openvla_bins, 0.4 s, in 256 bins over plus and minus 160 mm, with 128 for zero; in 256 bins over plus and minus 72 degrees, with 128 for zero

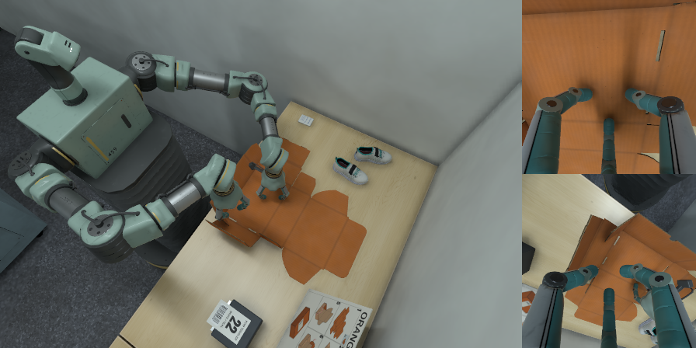R -95 105 978, 4 46 89, 51 -77 37, 37, tips 0 -27 147, 23 13 146, -23 13 146. L 45 70 1195, 1 52 86, 4 -85 52, 55, tips 0 35 147, 31 -18 147, -31 -18 147. Base. Camera 1111, -4 -47 -88

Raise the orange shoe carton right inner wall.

142 107 165 129 136 143 154 128 108 128 146 139 128 110 139 128 152 91 96 128 130 130 19 128 106 121 107 140 119 149 140 119 128 128 128
